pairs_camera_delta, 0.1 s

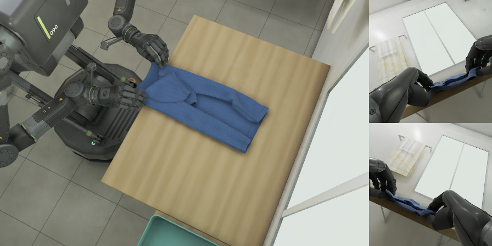R -147 -88 1174, 90 19 40, 42 -10 -90, 0, tips 16 43 122, 20 59 126, 4 58 125, -13 54 122, -27 56 109. L -89 -205 1215, 60 78 19, -42 11 90, 0, tips 17 -46 121, 22 -61 125, 4 -59 125, -12 -55 122, -27 -56 109. Base. Camera 1074, -3 -35 -94

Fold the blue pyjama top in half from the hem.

R: position x=+4 y=-1 z=-7 grip=-1 thumb thumb_x=+3 thumb_y=+24 thumb_z=-12 index index_x=+0 index_y=-18 index_z=-7 middle middle_x=+1 middle_y=-8 middle_z=-4 ring ring_x=+0 ring_y=-1 ring_z=+0 little little_x=+0 little_y=-1 little_z=+0 | L: position x=+4 y=+0 z=-6 rotation rx=+0.0 ry=-0.1 rz=+0.0 thumb thumb_x=+2 thumb_y=-20 thumb_z=-11 index index_x=-2 index_y=+19 index_z=-7 middle middle_x=+0 middle_y=+8 middle_z=-3 ring ring_x=+0 ring_y=+0 ring_z=+0 little little_x=+0 little_y=-1 little_z=+0 | base forward=+0 left=+0 turn_left=+0.0
